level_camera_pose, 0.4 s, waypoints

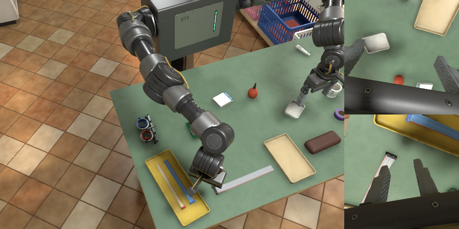R 112 1001 464, 7 99 14, -90 0 43, 38. L 511 884 747, 0 100 0, -90 0 -43, 110. Base. Camera 1965, -1 80 60, 100 1 0
R528750366507599514410500543038 L628721437500600500410500457110 B500500500

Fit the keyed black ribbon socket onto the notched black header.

R534751369528593522438500579052 L627721437
